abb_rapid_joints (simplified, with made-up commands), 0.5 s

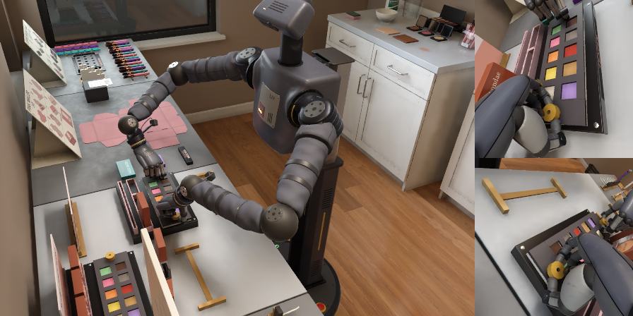R joints 66 49 -87 85 114 -70 -90, 471 -209 39, 0 -1 -100, -42 91 -1, 10, tips 17 29 106, 18 65 107, 7 44 67, -10 40 60, -21 40 54. L joints 58 39 -83 106 58 -48 7, 471 47 39, 0 2 -100, -47 88 2, 11, tips 17 -29 106, 18 -65 107, 6 -44 67, -10 -40 60, -21 -40 54. Torso joints 720. Base. Camera 726 1104 1019, -34 -75 -56, -91 41 1
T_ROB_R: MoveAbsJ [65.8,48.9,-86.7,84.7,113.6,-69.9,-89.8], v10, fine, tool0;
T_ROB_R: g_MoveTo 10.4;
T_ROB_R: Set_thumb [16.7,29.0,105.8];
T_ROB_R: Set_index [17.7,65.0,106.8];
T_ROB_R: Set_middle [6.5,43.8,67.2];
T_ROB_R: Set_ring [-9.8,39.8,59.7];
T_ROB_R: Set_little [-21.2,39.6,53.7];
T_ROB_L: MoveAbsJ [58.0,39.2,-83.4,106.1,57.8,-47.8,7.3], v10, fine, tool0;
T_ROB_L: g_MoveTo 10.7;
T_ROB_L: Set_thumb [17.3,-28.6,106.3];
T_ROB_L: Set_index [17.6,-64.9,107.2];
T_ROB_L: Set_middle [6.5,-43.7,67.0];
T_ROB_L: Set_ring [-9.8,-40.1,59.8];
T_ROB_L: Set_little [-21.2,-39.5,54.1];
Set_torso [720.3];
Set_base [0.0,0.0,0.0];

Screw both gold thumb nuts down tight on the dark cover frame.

T_ROB_R: MoveAbsJ [63.4,60.8,-89.1,102.4,95.5,-40.3,-40.5], v150, fine, tool0;
T_ROB_R: g_MoveTo 0.0;
T_ROB_R: Set_thumb [18.7,36.2,103.7];
T_ROB_R: Set_index [18.6,59.5,104.6];
T_ROB_R: Set_middle [6.5,44.8,62.7];
T_ROB_R: Set_ring [-9.8,41.5,55.9];
T_ROB_R: Set_little [-21.2,40.6,51.7];
T_ROB_L: MoveAbsJ [66.0,32.5,-88.0,88.0,102.1,-56.8,-60.4], v150, fine, tool0;
T_ROB_L: g_MoveTo 0.0;
T_ROB_L: Set_thumb [17.9,-35.2,103.9];
T_ROB_L: Set_index [18.5,-58.6,104.8];
T_ROB_L: Set_middle [6.5,-44.7,62.5];
T_ROB_L: Set_ring [-9.8,-41.1,56.8];
T_ROB_L: Set_little [-21.2,-40.5,52.1];
